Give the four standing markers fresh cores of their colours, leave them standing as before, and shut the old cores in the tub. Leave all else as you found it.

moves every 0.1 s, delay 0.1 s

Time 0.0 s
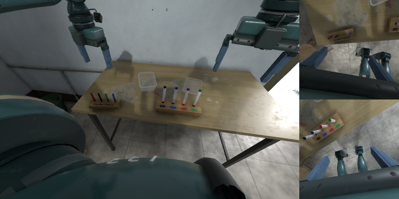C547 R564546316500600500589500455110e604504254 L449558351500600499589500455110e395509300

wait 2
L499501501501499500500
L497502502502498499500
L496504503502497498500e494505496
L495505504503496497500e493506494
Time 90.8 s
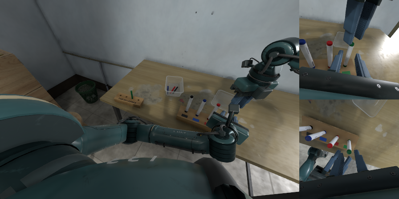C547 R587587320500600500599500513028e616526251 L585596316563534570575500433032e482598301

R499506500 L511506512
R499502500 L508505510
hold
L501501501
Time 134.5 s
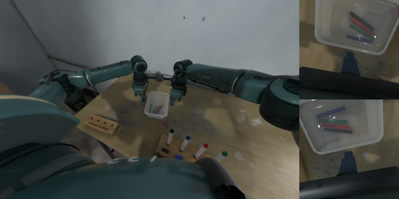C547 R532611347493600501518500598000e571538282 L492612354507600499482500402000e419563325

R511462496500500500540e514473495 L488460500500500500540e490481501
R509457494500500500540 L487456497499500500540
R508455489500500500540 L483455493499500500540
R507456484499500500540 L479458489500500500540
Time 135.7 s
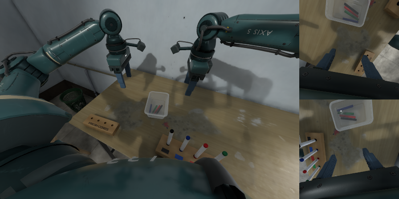C547 R540575336493600502518499598071e585514273 L476576347507600499482500402070e407548321

hold
hold
hold
hold
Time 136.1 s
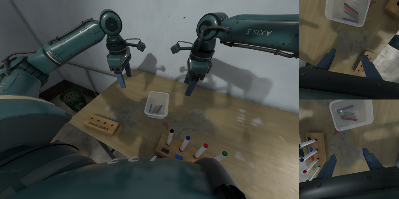C547 R540575336493600502518500598071e585514273 L476576347507600499482500402070e407548321

hold
hold
hold
hold
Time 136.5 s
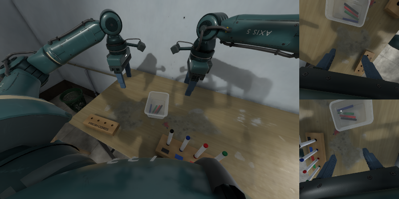C547 R540575336493600502518500598071e585514273 L476576347507600499482500402070e407548321

done
